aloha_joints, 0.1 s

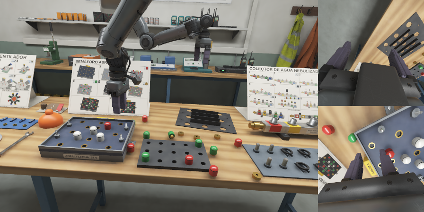R joints -3 75 -112 130 39 -50 -81, -46 -302 110, 0 0 -100, -56 -83 0, 41. L joints 24 -11 -39 89 16 -115 25, 460 -51 270, 0 0 -100, 0 -100 0, 94. Torso joints 689. Base. Camera -104 -979 399, 30 88 -38, 95 -30 4
[0.414, -0.195, -0.680, 1.548, 0.277, -2.004, 0.442, 1.00, -0.051, 1.305, -1.947, 2.268, 0.680, -0.870, -1.420, 0.44, 0.689, 0.000, 0.000, 0.000]

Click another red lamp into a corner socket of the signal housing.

[0.414, -0.195, -0.680, 1.548, 0.277, -2.004, 0.442, 1.00, 0.006, 1.300, -1.870, 2.307, 0.511, -0.958, -1.163, 0.44, 0.689, 0.000, 0.000, 0.000]
